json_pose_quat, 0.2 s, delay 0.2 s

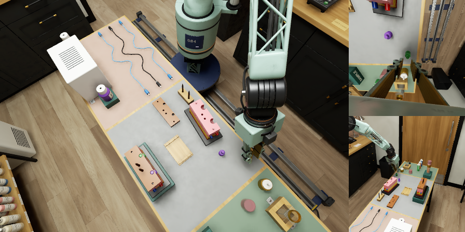R 885 334 85, 29 24 -93, -63 77 0, 30. Base. Camera 1054 95 815, -36 -12 -93, -19 98 -6
{"arm": {"position": [0.885, 0.334, 0.085], "rotation": [0.177, -0.330, 0.925, 0.064], "gripper": 0.030}, "base": [0.000, 0.000, 0.000]}

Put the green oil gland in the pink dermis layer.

{"arm": {"position": [0.885, 0.334, 0.059]}}
